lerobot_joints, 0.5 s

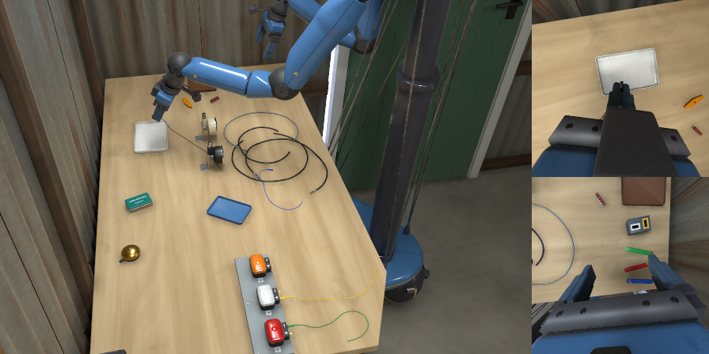R joints -5 -6 131 0 -104 150, 435 -185 194, 34 3 -94, 54 -82 17, 94. L joints 2 23 77 1 -74 3, 672 239 119, 44 1 -90, 9 -100 3, 4. Torso joints 758. Base. Camera -36 1512 1081, 20 -73 -65, -96 -27 1
{"right_j1.pos": -5.0, "right_j2.pos": -6.5, "right_j3.pos": 130.5, "right_j4.pos": -0.2, "right_j5.pos": -104.1, "right_j6.pos": 150.1, "right_grip.pos": 100, "left_j1.pos": 2.5, "left_j2.pos": 22.9, "left_j3.pos": 76.9, "left_j4.pos": 0.6, "left_j5.pos": -73.6, "left_j6.pos": 3.0, "left_grip.pos": 5, "t1.pos": 758.1, "forward.pos": 0.0, "left.pos": 0.0, "turn_left.pos": 0.0}

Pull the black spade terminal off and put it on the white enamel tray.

{"right_j1.pos": -5.0, "right_j2.pos": -6.5, "right_j3.pos": 130.5, "right_j4.pos": -0.2, "right_j5.pos": -104.1, "right_j6.pos": 150.1, "right_grip.pos": 100, "left_j1.pos": 1.3, "left_j2.pos": 26.5, "left_j3.pos": 65.0, "left_j4.pos": 0.1, "left_j5.pos": -64.7, "left_j6.pos": 3.9, "left_grip.pos": 0, "t1.pos": 758.1, "forward.pos": 0.1, "left.pos": -0.1, "turn_left.pos": 0.0}
